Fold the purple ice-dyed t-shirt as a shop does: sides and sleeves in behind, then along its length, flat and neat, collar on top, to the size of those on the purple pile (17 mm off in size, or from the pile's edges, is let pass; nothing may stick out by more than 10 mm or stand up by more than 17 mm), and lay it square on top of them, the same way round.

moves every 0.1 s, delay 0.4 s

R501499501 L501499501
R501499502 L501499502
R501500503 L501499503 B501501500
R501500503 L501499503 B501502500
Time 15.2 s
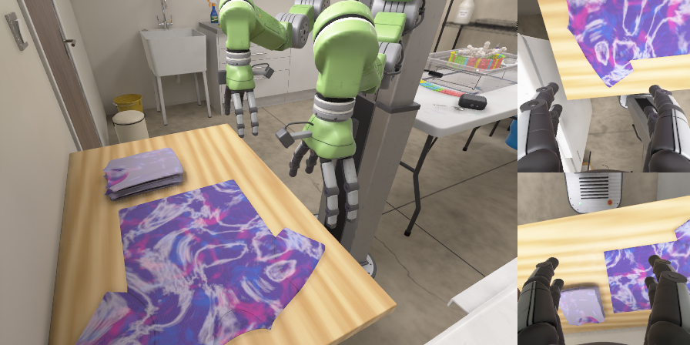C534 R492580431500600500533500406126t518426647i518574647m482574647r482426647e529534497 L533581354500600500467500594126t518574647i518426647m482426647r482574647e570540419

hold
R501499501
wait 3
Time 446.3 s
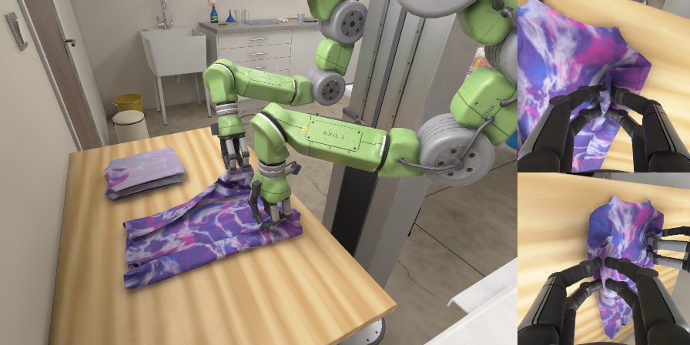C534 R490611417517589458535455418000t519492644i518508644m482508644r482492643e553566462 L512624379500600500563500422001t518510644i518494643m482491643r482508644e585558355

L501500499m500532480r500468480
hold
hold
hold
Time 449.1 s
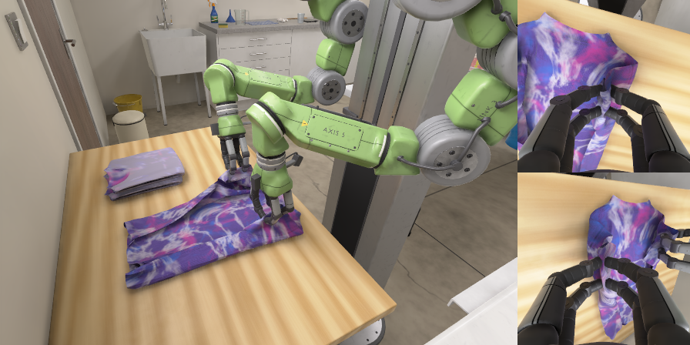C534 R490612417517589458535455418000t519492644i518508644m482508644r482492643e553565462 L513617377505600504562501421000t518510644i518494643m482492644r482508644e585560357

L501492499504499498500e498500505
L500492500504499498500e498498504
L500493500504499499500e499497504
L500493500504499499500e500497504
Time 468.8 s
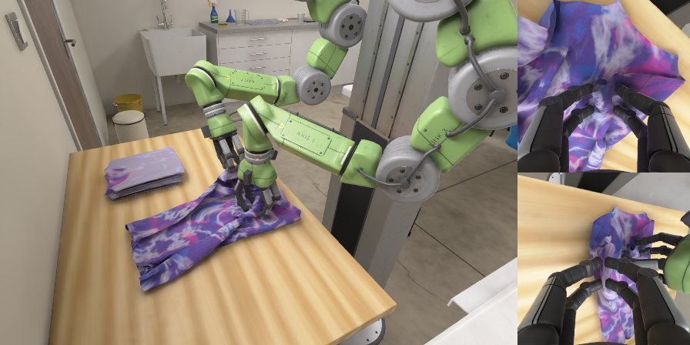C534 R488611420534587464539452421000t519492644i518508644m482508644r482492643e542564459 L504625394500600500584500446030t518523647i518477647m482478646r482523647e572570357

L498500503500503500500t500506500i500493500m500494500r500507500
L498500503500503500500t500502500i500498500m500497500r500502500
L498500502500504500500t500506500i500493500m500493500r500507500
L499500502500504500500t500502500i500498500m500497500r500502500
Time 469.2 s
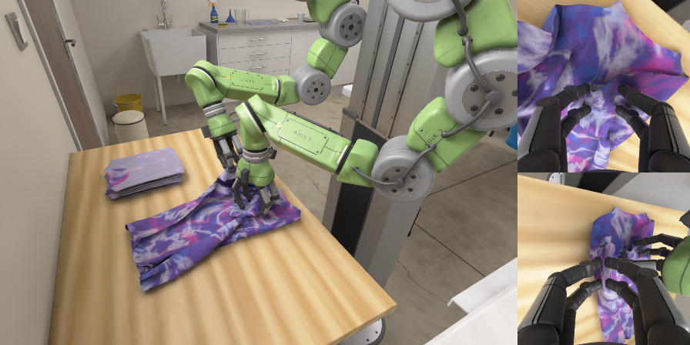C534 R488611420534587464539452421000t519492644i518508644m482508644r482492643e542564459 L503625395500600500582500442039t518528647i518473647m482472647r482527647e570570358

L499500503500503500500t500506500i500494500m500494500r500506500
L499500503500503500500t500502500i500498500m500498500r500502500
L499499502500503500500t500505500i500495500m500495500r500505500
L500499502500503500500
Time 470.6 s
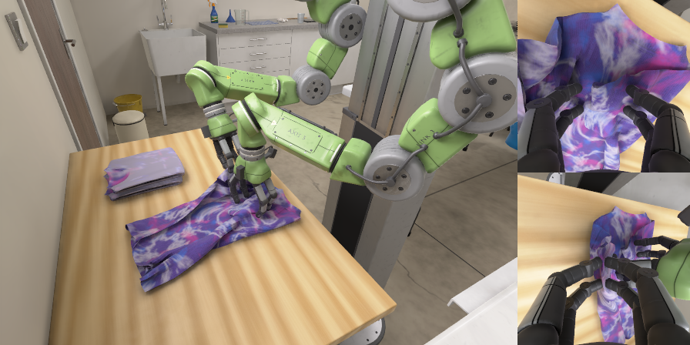C534 R488611420534587464539452421000t519492644i518508644m482508644r482492643e542564459 L501625397500600500575500434063t518539646i518461647m482461646r482539647e567570359

R501499499500502502500 L500495500
R501500500500502503500 L501495500t500501500i500499500m500499500r500501500
R501500499499502503500 L502496499
R502499499499502503500 L503498498t500502500i500498500m500498500r500502500
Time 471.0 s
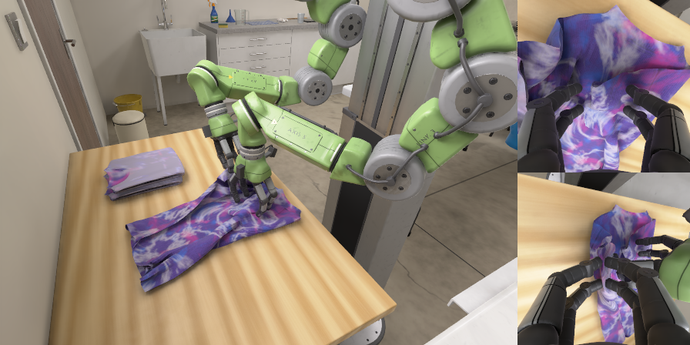C534 R488611420531588464539453421000t519492644i518508644m482508644r482492643e543565459 L501624397500600500575500433063t518539646i518461647m482461646r482539647e567570359

R502499499500502503500 L504499496
R501500500500502503500 L504499496
R501500500500502503500 L504500496
R501499500500502503500 L504500497t500499500i500501500m500501500r500499500
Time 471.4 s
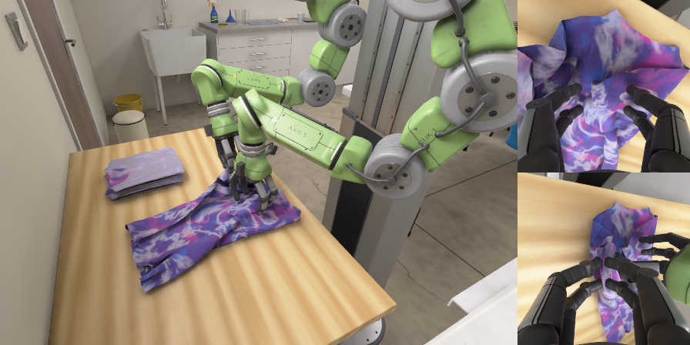C534 R489611420527589463539454420000t519492644i518508644m482508644r482492643e546566460 L502623397500600500575500434064t518540646i518460647m482460646r482540647e568570359

R502500499500502502500 L504500497t500495500i500507499m500507500r500493499
R501500499500502502500 L503500498t500498500i500502500m500502500r500498500
R501500499500501502500 L502500498t500495499i500506499m500506499r500494499
R501499499500501502500 L502500498t500487498i500517497m500517497r500483497
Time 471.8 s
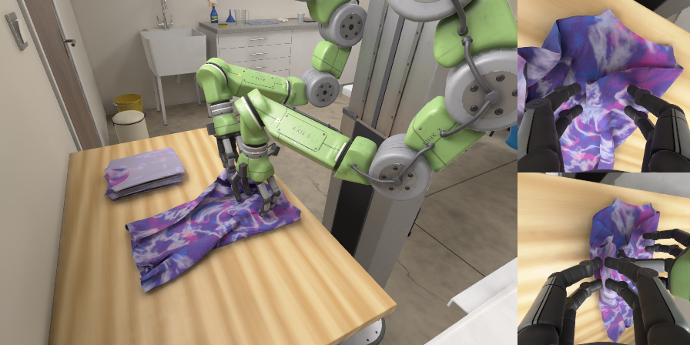C534 R489611420522590462538456418000t519492644i518508644m482508644r482492643e549567461 L503623396500600500575500434066t518541646i518459647m482459646r482541647e569569358

L503500498t500499500i500501500m500501500r500499500
L503500498t500492499i500512498m500512498r500488498
L502499498t500502501i500496501m500496501r500504501
L502499498t500499501i500500501m500500501r500499501
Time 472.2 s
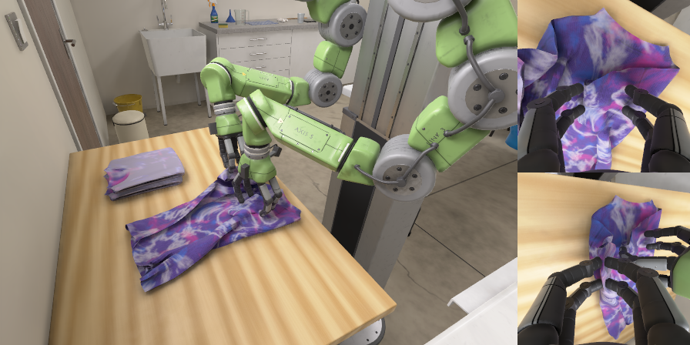C534 R489611419518590462538457418000t519492644i518508644m482508644r482492643e551567462 L504623395500600500575500434057t518537646i518464646m482464646r482536646e571569358

L503500498t500500501i500501501m500500501r500500501
L503500498t500494499i500510499m500509499r500491499
L503500498t500496500i500502500m500502500r500498500
L502500498t500492499i500509498m500509498r500490498
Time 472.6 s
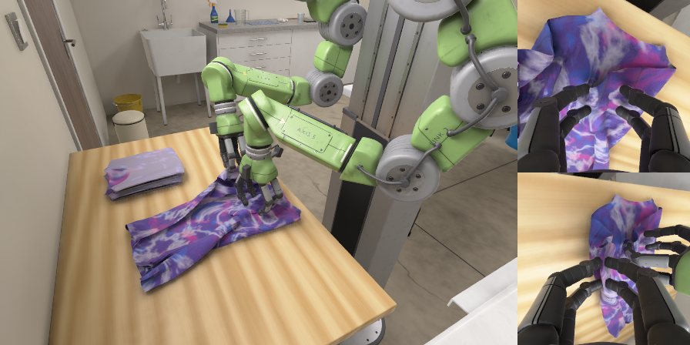C534 R489611419517591462538458417000t519492644i518508644m482508644r482492643e552567462 L505622394500600500575500434042t518531646i518472645m482472645r482528645e572569357

L502500498t500500501i500499501m500500501r500500501
L502500498t500496501i500502501m500502501r500498501
L503500498t500496499i500505499m500505499r500496499
L503500498t500487496i500517494m500516495r500484495
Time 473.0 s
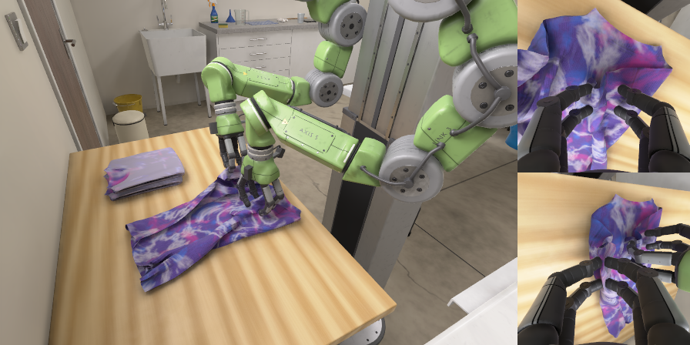C534 R489611419517591462538458417000t519492644i518508644m482508644r482492643e552567462 L506623393500600500575500434035t518527646i518476646m482475646r482524646e573569356

L503500498t500497500i500502500m500503500r500498500
L502500498t500497500i500504500m500504500r500496500
L502500498t500490497i500513496m500513496r500487496
L502500498t500478490i500530485m500529485r500470485
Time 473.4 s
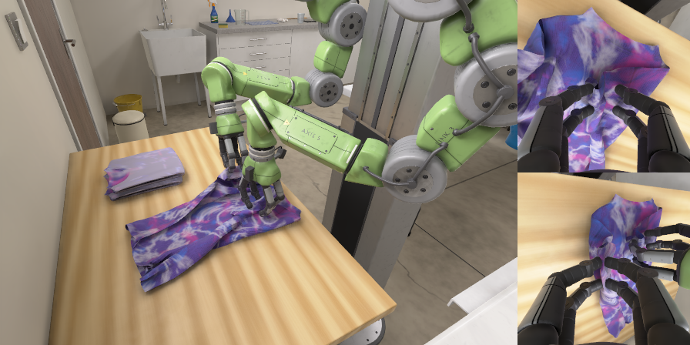C534 R489611419517591462538458417000t519492644i518508644m482508644r482492643e552567462 L507623392500600500575500434026t518522646i518480646m482480645r482520645e574569356

L503500498t500476488i500533481m500532481r500467481
L503499498t500504503i500496503m500496503r500504503
L502499498t500495499i500510497m500510497r500490497
Lt500485493i500523488m500524488r500477488
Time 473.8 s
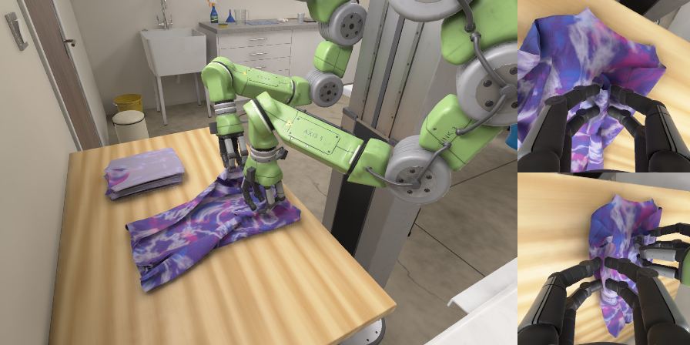C534 R489611419517591462538458417000t519492644i518508644m482508644r482492643e552567462 L508623391500600500575500434005t518512644i518492643m482491643r482509643e575569355

Lt500478488i500530481m500531481r500469481
Lt500478488i500530480r500469480
hold
Lm500531480
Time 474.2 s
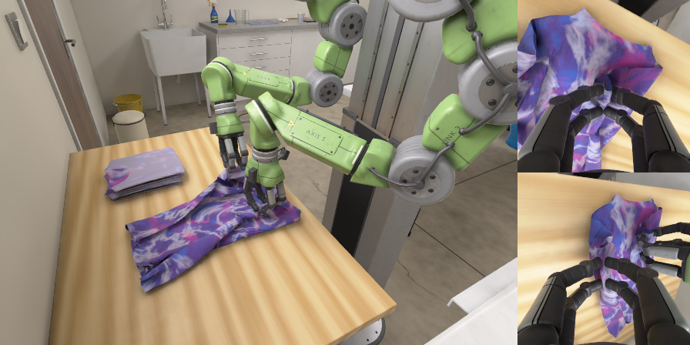C534 R489611419517591462538458417000t519492644i518508644m482508644r482492643e552567462 L509622391500600500575500434002t518511644i518493643m482492644r482507644e576568355

hold
hold
hold
hold
L501500500
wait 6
L501500500
L502500499t500481490i500527484m500527484r500473484
L502500498t500492496i500512494m500512494r500488494
L503500497t500505502i500494502m500494502r500506502
L503500497t500507503i500490503m500490503r500510503
L503499497t500512503i500483503m500484503r500516503
L503498497t500506501i500490502m500491502r500509502
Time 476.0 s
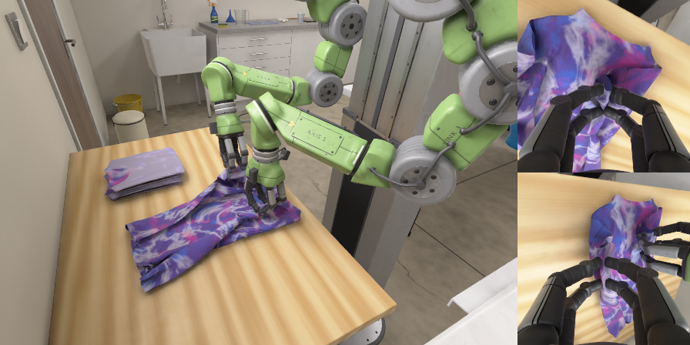C534 R489611419517591462538458417000t519492644i518508644m482508644r482492643e552567462 L509623390500600500575500434001t518510644i518493644m482493644r482507643e577568355

L503498498t500507500i500491501m500492501r500508501
L503498498t500501500i500498500m500498500r500502500
L503497498t500504500i500496500m500496500r500505500
L503496497t500502500i500498500r500503500
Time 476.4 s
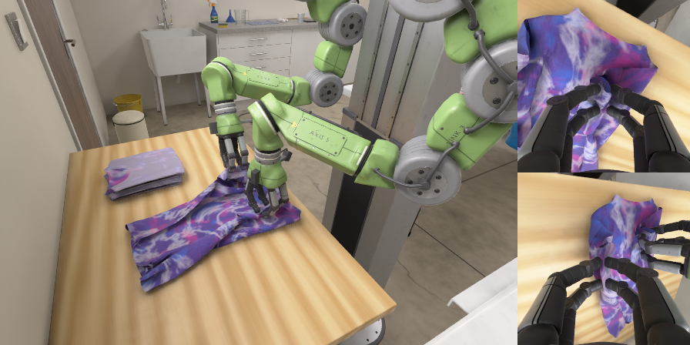C534 R489611419517591462538458417000t519492644i518508644m482508644r482492643e552567462 L510623389500600500575500434016t518517647i518485646m482485646r482515646e578568354

L503496497t500503500i500497500m500497500r500504500
L503497497r500502500
L504498497t500502500i500498500m500498500r500502500
L504498497i500498500m500498500
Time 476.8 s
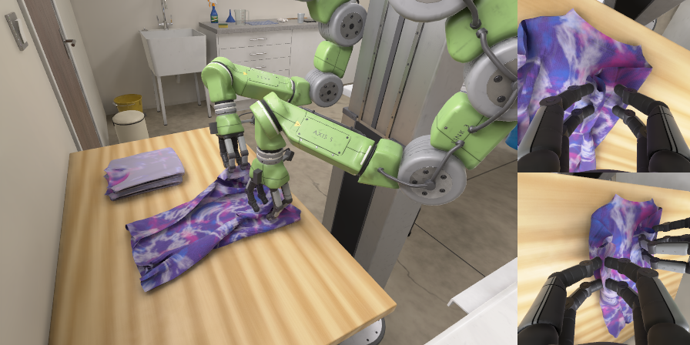C534 R489611419517591462538458417000t519492644i518508644m482508644r482492643e552567462 L512622388500600500575500434029t518522647i518478647m482478647r482522647e579567354

L504499496
L505499496
L505500496
L505500496
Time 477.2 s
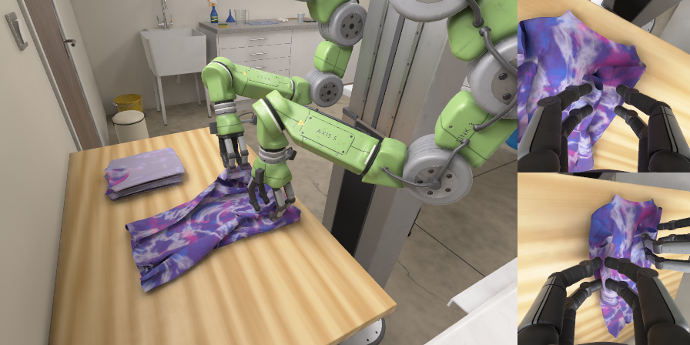C534 R489611419517591462538458417000t519492644i518508644m482508644r482492643e552567462 L513620387500600500575500434034t518525647i518475647m482475647r482525647e581567353

L504500496
L504500497
L503500498
L502500498
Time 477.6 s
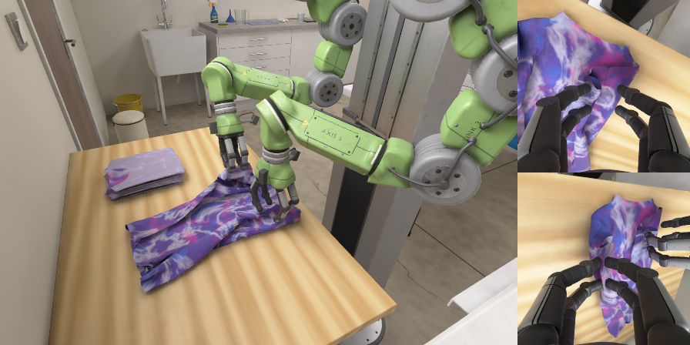C534 R489611419517591462538458417000t519492644i518508644m482508644r482492643e552567462 L515620385500600500575500434037t518526647i518474647m482474647r482526647e583566352

hold
hold
hold
hold
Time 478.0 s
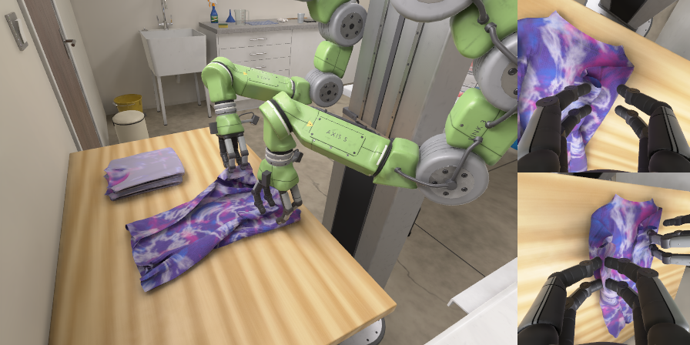C534 R489611419517591462538458417000t519492644i518508644m482508644r482492643e552567462 L516620384500600500575500434037t518526647i518474647m482474647r482526647e585565351

hold
L499499500500501501500
L498499500501502501500
L496499500501503501500
L495499500501503501500
L495500500502504501500
L496500500502504501500
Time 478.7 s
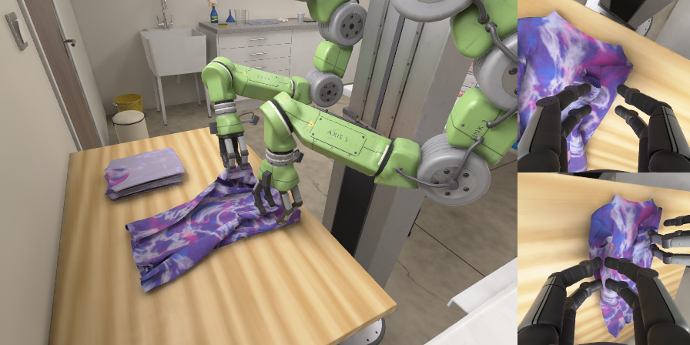C534 R489611419517591462538458417000t519492644i518508644m482508644r482492643e552567462 L516620384499600500574500433037t518526647i518474647m482474647r482526647e586565351

L496500500502504502500
L496501500502504502500
L496502500502504502500
L496502500502504502500
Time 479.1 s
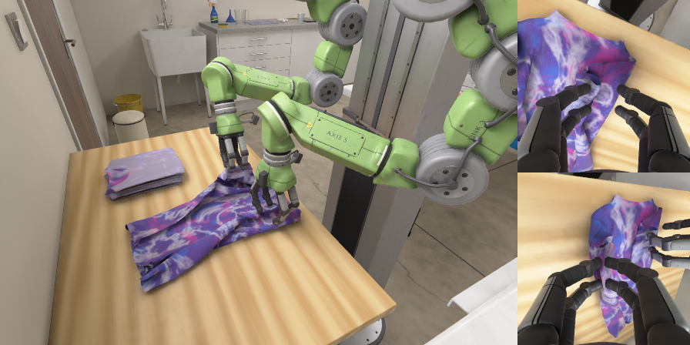C534 R489611419517591462538458417000t519492644i518508644m482508644r482492643e552567462 L514620384498600502571503429037t518526647i518474647m482474647r482526647e586566352

L497502500501505502500
L497502500502505502500
L498503500502504501500
L498503500502504501500
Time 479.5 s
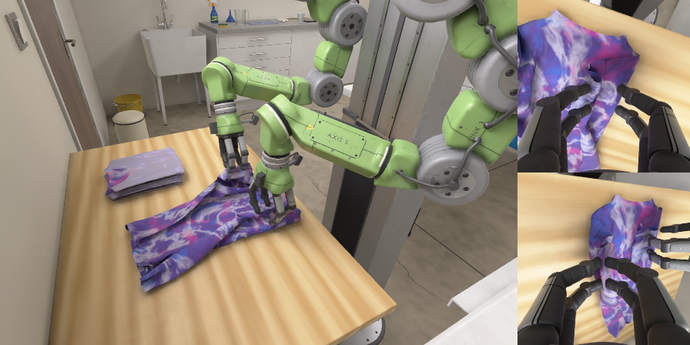C534 R489611419517591462538458417000t519492644i518508644m482508644r482492643e552567462 L512620384496600505566507425037t518526647i518474647m482474647r482526647e586567353

L499504500502504502500
L499504499502504502500
L500504499501503501500
L499503500501503501500
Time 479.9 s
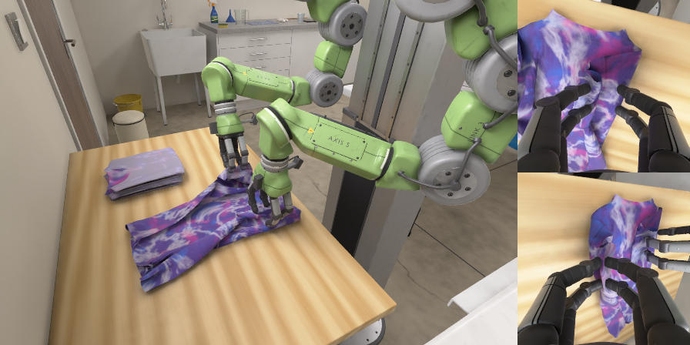C534 R489611419517591462538458417000t519492644i518508644m482508644r482492643e552567462 L511621384494599508561510422037t518526647i518474647m482474647r482526647e587567354

L500503500501503501500
L500503500t500502500i500498500m500498500r500502500
L499502501499501500500
L498501502497499498500t500502500r500502500
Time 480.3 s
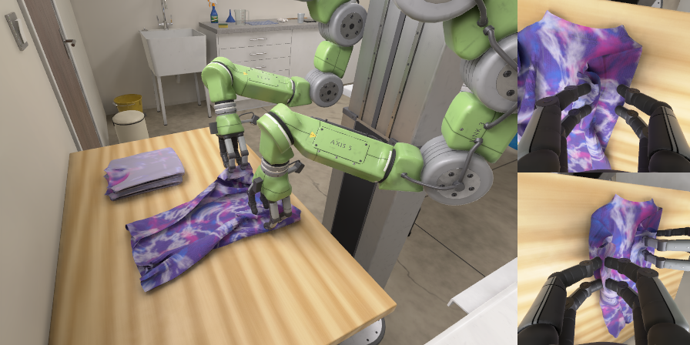C534 R489611419517591462538458417000t519492644i518508644m482508644r482492643e552567462 L511623384493599511557513419037t518526647i518474647m482474647r482526647e589568354

L498501503496499497500t500504500i500497500m500497500r500503500
L498502503496499497500i500498500m500498500
L498501503496499498500t500505500i500496500m500496500r500505500
L498501503496499498500i500498500m500498500r500502500
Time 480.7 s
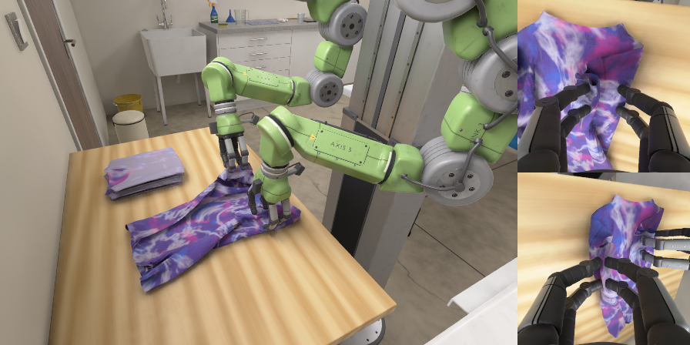C534 R489611419517591462538458417000t519492644i518508644m482508644r482492643e552567462 L511624384492599511554513417039t518527647i518472647m482472647r482527647e589568354

L499501502497499498500t500506500i500495500m500495500r500505500
L498501502497499498500i500497500m500497500r500502500
L498501502497499498500t500507500i500495500m500494500r500505500
L498501503498499498500i500497500m500497500r500503500
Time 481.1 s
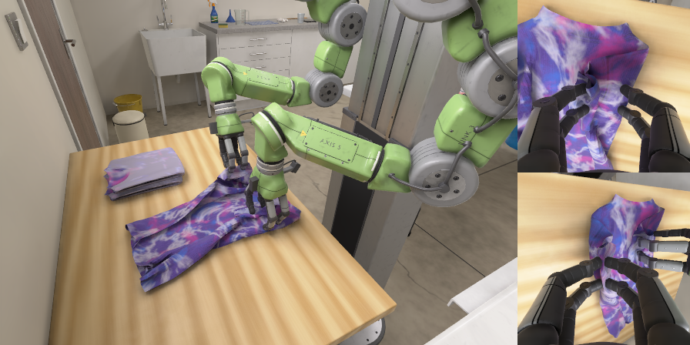C534 R489611419517591462538458417000t519492644i518508644m482508644r482492643e552567462 L510624385496600505556506418046t518532647i518469647m482469647r482531647e584569354

L499501503499499499500t501507500i500495500m500494500r500506500
L499501502m500496500r500504500
L499500502t501506499i500494500m500494500r500505500
L499500502500499500500t500504499m500495500
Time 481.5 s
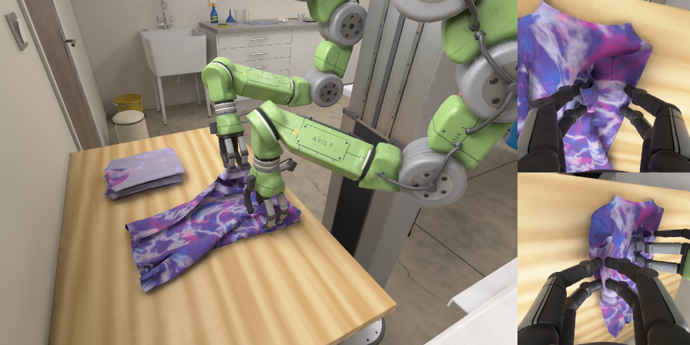C534 R489611419517591462538458417000t519492644i518508644m482508644r482492643e552567462 L509625386499600500558501418057t518538647i518465647m482465647r482535647e580569355

L499500501t500501500
Lt499497501m500498500
hold
Lt500497500i500505499m500505499r500495499
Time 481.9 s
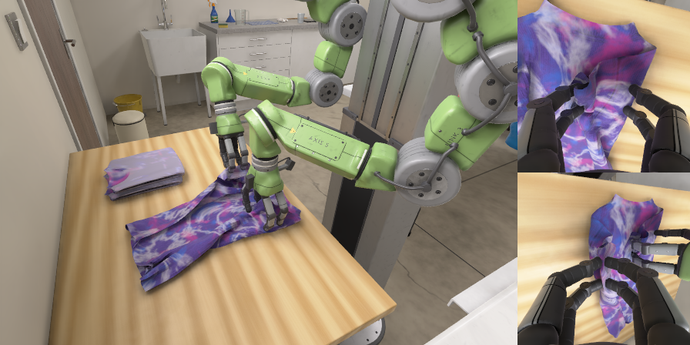C534 R489611419517591462538458417000t519492644i518508644m482508644r482492643e552567462 L508625387500600500558500419068t519544646i518461647m482461647r482540647e578569355

Lt500494500i500511499m500511499r500489499
Lt500492499i500513498m500513498r500487498
L499500501t500496500i500506500m500506500r500494500
L499500502t500500499i500497501m500497501r500503501
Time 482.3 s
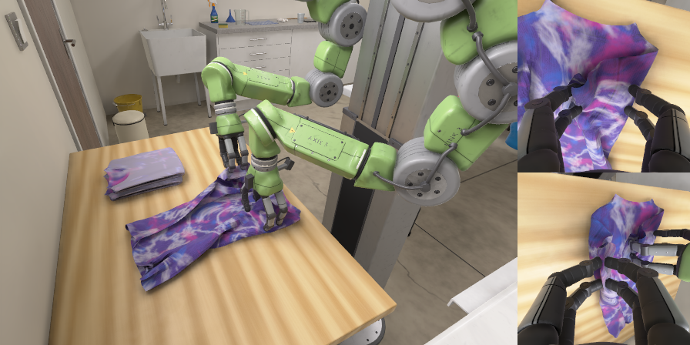C534 R489611419517591462538458417000t519492644i518508644m482508644r482492643e552567462 L508625387500600500559500419068t518543647i518459647m482459647r482541647e578569355

L498500502t500509500i500485501m500485501r500515501
L498500502500499500500t500500501i500494501m500494501r500506501
L499500502t500504501i500492500m500492500r500508500
L499500502t500501500i500497500m500497500
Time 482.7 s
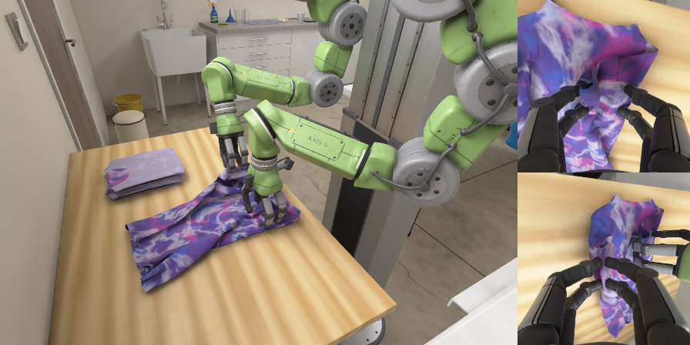C534 R489611419517591462538458417000t519492644i518508644m482508644r482492643e552567462 L508625387500600500559500419051t518537646i518469646m482469645r482530646e578569355

L499500502t500508500i500491500m500491500r500509500
L499500502t500502500i500498500m500498500r500502500
L499500502t500506500i500494500m500494500r500506500
L498500502500499500500t500502500i500497500m500497500r500503500
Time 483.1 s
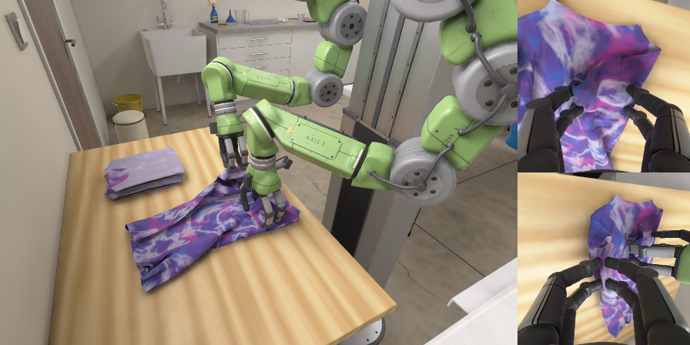C534 R489611419517591462538458417000t519492644i518508644m482508644r482492643e552567462 L507625388500600500560500420065t518541647i518460647m482460647r482540647e577569356

L498499503t500508500i500491500m500491500r500509500
L498499503t500502500i500497500m500497500r500503500
L498500502t500506500i500493500m500493500r500507500
L498500502t500502500i500498500m500498500r500502500
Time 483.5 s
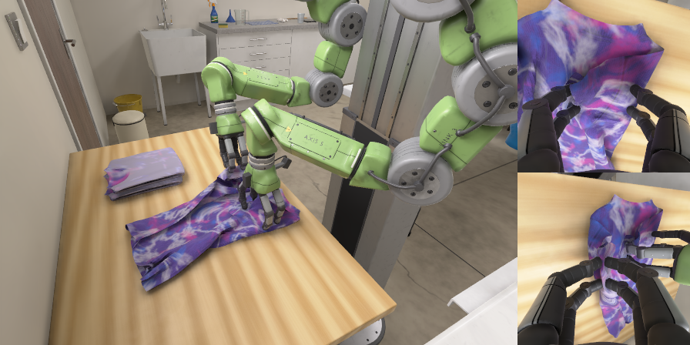C534 R489611419517591462538458417000t519492644i518508644m482508644r482492643e552567462 L507625388500600499560500420076t518547647i518454647m482454647r482546647e576570356

L499500502t500507500i500493500m500492500r500507500
L499500502t500501500i500499500m500497500r500501500
L499500502500499500500t500506500i500494500m500491500r500506500
L498500502t500501499i500498499m500495499r500501499
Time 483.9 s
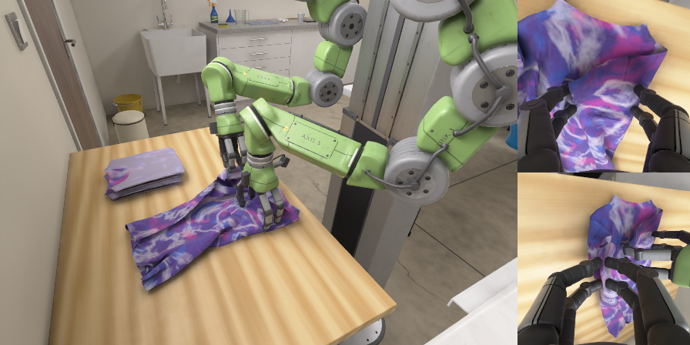C534 R489611419517591462538458417000t519492644i518508644m482508644r482492643e552567462 L506625389500600499560500420088t518552647i518448647m482449647r482552647e575570356

L498500502t500508500i500493500m500489499r500507500
L498500502t500503500i500498500m500494499r500502500
L499500502t500508500i500493500m500489499r500507500
L499499502t500505500i500494500m500493500r500506500
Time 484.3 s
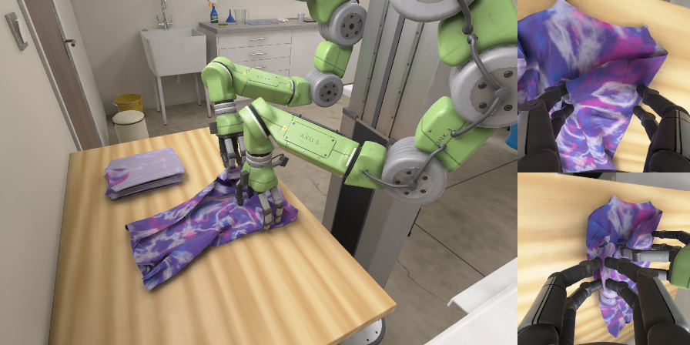C534 R489611419517591462538458417000t519492644i518508644m482508644r482492643e552567462 L505625390500600499561500421097t518556647i518444647m482444647r482557647e574570357

Lm500497500
hold
Lm500502500
Lm500501500
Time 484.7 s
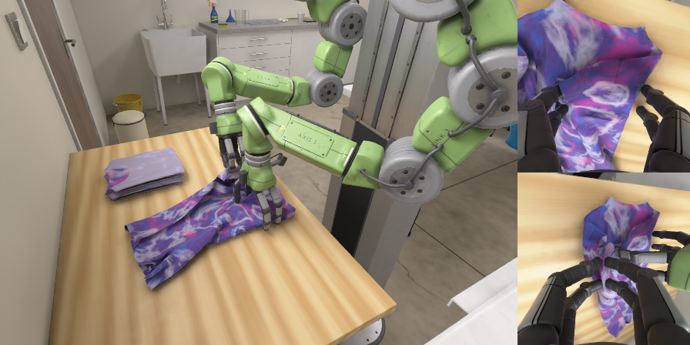C534 R489611419517591462538458417000t519492644i518508644m482508644r482492643e552567462 L504625391500600499561500421109t518563647i518438647m482434646r482562647e573570357

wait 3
R500500502 L500499500499500499500
R499501503 L500498501498500499500
Re499504499
hold
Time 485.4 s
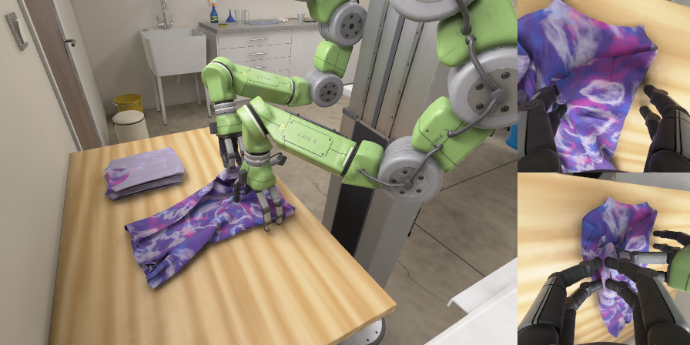C534 R489611419517591462538458417000t519492644i518508644m482508644r482492643e552567462 L504625391500600499561500421116t518566647i518434647m482434647r482566647e573570357

hold
Lt500499500m500501500
R500500501 L500499500499500498500t500497500i500504501m500504501r500496501
R499500502 L499498501497500497500t500500499i500500499m500501500r500500499
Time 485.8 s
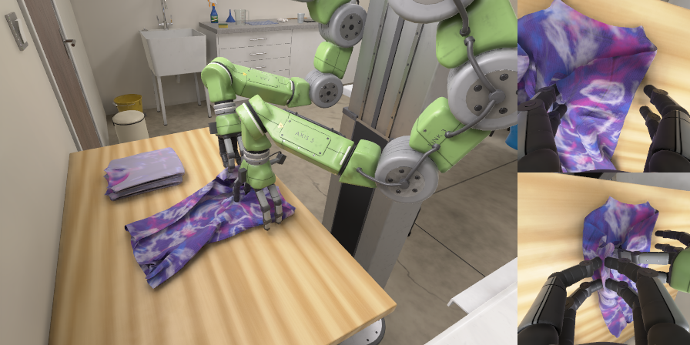C534 R489612420517591462537458417000t519492644i518508644m482508644r482492643e552567462 L504625391501600498561498421116t518566647i518434647m482434647r482566647e572570358

R499500503 Lt500498500i500504501m500505501r500496501
Lt500501500i500499500m500499500r500501500
hold
R500499500 L500499501499500499500t500500501i500501500m500500499r500500499
